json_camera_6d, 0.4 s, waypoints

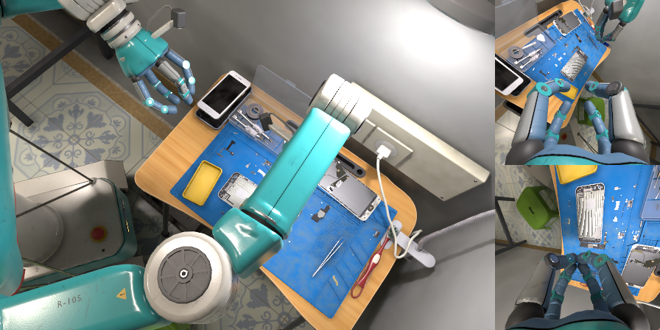R 69 41 647, -26 56 79, 96 4 29, 4, tips 0 -8 122, 8 0 122, 0 9 123, -11 0 123. L -119 -118 623, 55 65 53, 60 14 -79, 34, tips 0 24 123, 23 0 123, 0 -23 123, -23 0 123. Base. Camera 785, 5 -36 -93
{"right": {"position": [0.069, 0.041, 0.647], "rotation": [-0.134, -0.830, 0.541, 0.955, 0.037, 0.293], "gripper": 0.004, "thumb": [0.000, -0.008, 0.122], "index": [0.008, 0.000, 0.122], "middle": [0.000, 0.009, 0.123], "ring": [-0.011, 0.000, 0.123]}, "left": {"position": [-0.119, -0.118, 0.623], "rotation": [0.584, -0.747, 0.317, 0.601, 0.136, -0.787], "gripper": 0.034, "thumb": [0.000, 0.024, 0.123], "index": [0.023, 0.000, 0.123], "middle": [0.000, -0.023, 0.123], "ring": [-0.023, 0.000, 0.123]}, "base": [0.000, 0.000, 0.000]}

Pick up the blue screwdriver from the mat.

{"right": {"position": [0.027, 0.005, 0.646], "rotation": [0.296, -0.722, 0.626, 0.833, 0.516, 0.201], "gripper": 0.000, "thumb": [0.000, 0.005, 0.114], "index": [-0.006, 0.002, 0.113], "middle": [0.000, -0.009, 0.111], "ring": [0.009, 0.002, 0.109]}, "left": {"position": [-0.119, -0.117, 0.623], "rotation": [0.586, -0.744, 0.322, 0.601, 0.132, -0.788], "gripper": 0.034, "thumb": [0.000, 0.024, 0.123], "index": [0.024, 0.000, 0.123], "middle": [0.000, -0.024, 0.123], "ring": [-0.024, 0.000, 0.123]}, "base": [0.000, 0.000, 0.000]}
